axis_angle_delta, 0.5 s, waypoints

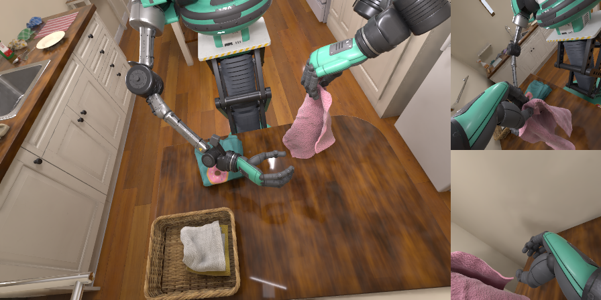R 546 92 996, -17 98 -1, 98 18 1, 38, tips 15 21 124, 21 73 125, 4 74 125, -13 75 122, -27 77 110. L 446 189 1157, -4 -10 -99, 35 93 -11, 0, tips 21 -44 122, 22 -59 127, 4 -52 125, -13 -48 122, -27 -50 109. Base. Camera 853 16 1556, -56 -13 -82, 7 98 -20

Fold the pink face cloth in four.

right position: -0.7 2.3 -0.6; rotation: 0.02 0.01 1.00 4.8; gripper: 3.7; thumb: 0.0 -0.1 0.0; index: 0.0 -0.2 0.0; middle: 0.0 -0.1 0.0; ring: 0.0 -0.2 0.0; little: 0.0 -0.1 0.0
left position: 0.0 0.0 0.0; thumb: -0.1 -3.0 -1.7; index: -0.3 2.5 -1.1; middle: 0.1 0.9 -0.5; ring: 0.0 0.0 0.0; little: 0.0 0.0 0.0
